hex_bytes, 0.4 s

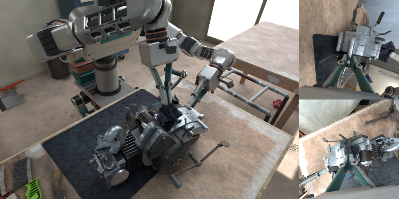R 63 391 474, 19 93 -30, -85 0 -53, 2. L 183 539 609, -59 52 -62, -44 -85 -30, 17. Camera 654, 2 64 77, 100 -3 0

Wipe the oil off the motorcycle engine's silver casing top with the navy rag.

7D980083C800800800FFF800800800800800800FFF
